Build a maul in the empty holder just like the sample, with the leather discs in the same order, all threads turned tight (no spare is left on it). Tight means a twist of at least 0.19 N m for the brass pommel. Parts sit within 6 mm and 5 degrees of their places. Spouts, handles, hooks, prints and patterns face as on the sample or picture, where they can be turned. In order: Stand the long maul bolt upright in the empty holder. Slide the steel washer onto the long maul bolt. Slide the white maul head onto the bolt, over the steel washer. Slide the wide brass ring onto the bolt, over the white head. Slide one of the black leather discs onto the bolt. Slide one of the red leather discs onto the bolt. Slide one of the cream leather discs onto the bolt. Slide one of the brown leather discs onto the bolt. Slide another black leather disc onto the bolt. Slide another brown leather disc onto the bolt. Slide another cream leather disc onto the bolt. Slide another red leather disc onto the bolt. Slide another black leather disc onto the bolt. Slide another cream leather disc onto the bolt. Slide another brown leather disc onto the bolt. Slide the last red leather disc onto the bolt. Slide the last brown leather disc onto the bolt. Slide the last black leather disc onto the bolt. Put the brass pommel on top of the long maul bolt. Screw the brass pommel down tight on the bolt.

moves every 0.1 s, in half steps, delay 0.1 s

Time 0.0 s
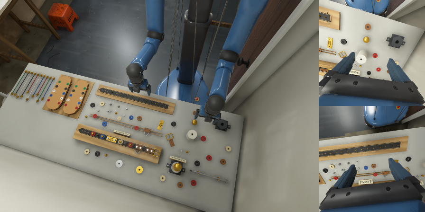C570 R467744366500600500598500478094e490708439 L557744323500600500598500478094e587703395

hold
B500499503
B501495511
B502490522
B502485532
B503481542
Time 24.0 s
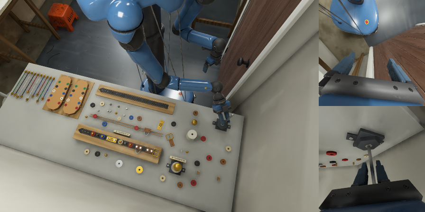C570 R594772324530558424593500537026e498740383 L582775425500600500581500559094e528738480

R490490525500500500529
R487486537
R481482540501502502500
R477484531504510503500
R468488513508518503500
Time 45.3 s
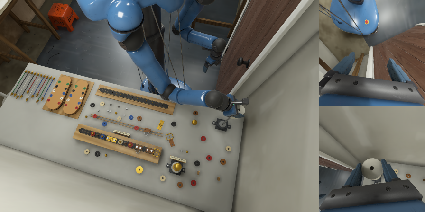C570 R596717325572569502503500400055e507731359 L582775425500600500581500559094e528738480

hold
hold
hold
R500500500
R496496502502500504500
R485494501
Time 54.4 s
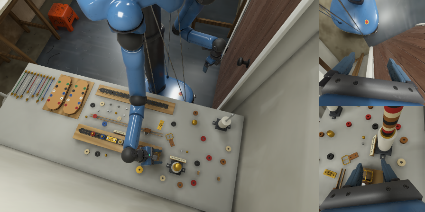C570 R492770273561579502504500400053e464738351 L582775425500600500581500559094e528738480

R409524449500500504500
R410528450499500507500
R419534457
R432540464500500504500
R457538476
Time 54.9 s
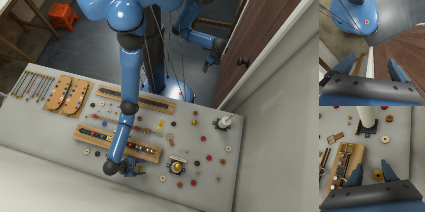C570 R468778259559581502504500400053e454728337 L582775425500600500581500559094e528738480

R481528489499502503500
R495516498499502503500
hold
hold
hold
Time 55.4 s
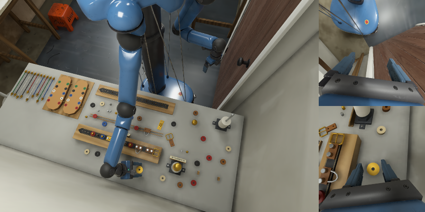C570 R464783257557582502503500400053e451724332 L582775425500600500581500559094e528738480

hold
R502510499
R503520501
R503524501
R502524499500498500500
R500516500
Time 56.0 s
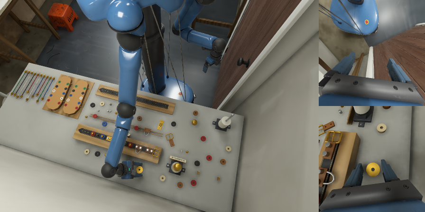C570 R464787257557582502503500400053e451723332 L582775425500600500581500559094e528738480

R500508500
hold
hold
R500500500500500500479
hold
hold
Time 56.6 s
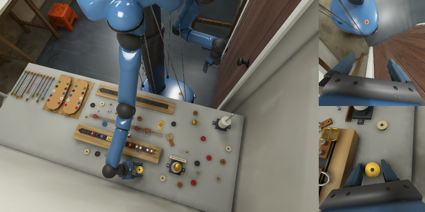C570 R464789257557582503504500400053e451722330 L582775425500600500581500559094e528738480

hold
hold
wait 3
R501486502
R504470505
R527452514
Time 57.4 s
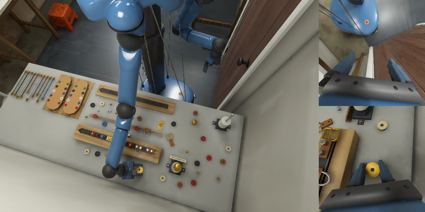C570 R464788257557582503504500400040e451723331 L582775425500600500581500559094e528738480

R552442526
R573444536500500500500
R585450543
R593456546
R593458546
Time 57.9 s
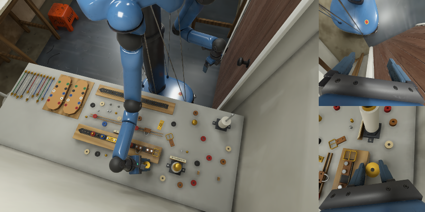C570 R479775265557582502504500400040e459732342 L582775425500600500581500559094e528738480

R593460546
R594462548
R594464548
R593462546
R593462546
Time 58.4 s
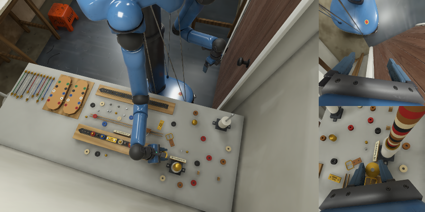C570 R505764278557582502504500400040e468738353 L582775425500600500581500559094e528738480

R593462546
R591462547
R591460545
R591458545
R592458544
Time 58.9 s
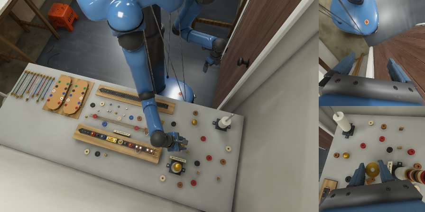C570 R530753291557582502504500400040e476740359 L582775425500600500581500559094e528738480

R592458544
R591456547
R591456545
R591456545
R589454546
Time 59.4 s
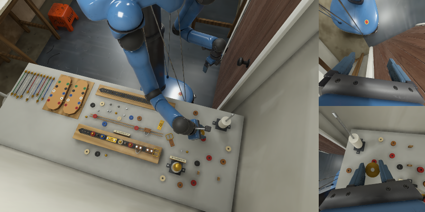C570 R555742304557582502504500400040e486738359 L582775425500600500581500559094e528738480

R589454546
R590454543500502500500
R590456543
R591460545
R588466544
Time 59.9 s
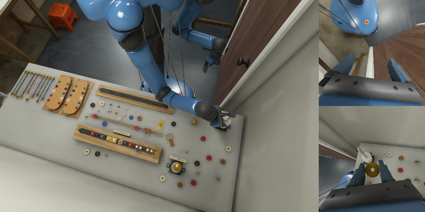C570 R580730317557582502503500400040e502733357 L582775425500600500581500559094e528738480

R571486537
R551506527
R525518515
R505520502
R497514499
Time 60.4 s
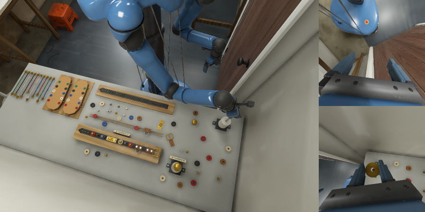C570 R597728326557582502503500400040e511729360 L582775425500600500581500559094e528738480

hold
hold
hold
hold
R498500501500498500500
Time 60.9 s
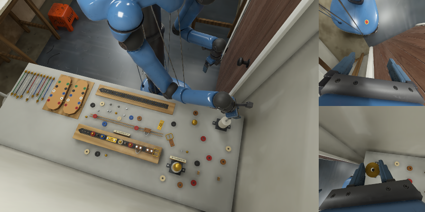C570 R597730326557582502503500400040e510730360 L582775425500600500581500559094e528738480

R497502499
R499504498
R500508500
R500514500499500498500
R500524500
